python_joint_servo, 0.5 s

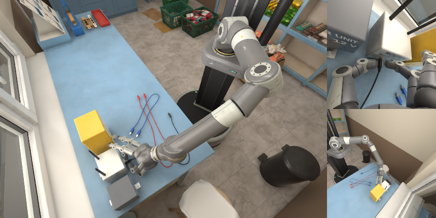R joints -36 79 -55 79 2 25 111, 814 -139 797, 42 -66 -63, -32 -75 57, 16, tips 0 -21 159, 30 110 168, 0 18 161, -30 112 167. Torso joints 721. Camera 896 117 1561, -46 -30 -84, -53 85 0
arm.servo_j([-0.633, 1.378, -0.965, 1.372, 0.038, 0.434, 1.945])
arm.gripper.move(0.016)
arm.move_thumb(0.000, -0.021, 0.159)
arm.move_index(0.030, 0.110, 0.168)
arm.move_middle(0.000, 0.018, 0.161)
arm.move_ring(-0.030, 0.112, 0.167)
torso.move(0.721)

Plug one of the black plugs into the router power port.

arm.servo_j([-0.667, 1.401, -0.979, 1.413, 0.061, 0.399, 1.991])
arm.gripper.move(0.015)
arm.move_index(0.030, 0.125, 0.157)
arm.move_middle(0.000, 0.018, 0.160)
arm.move_ring(-0.030, 0.125, 0.157)
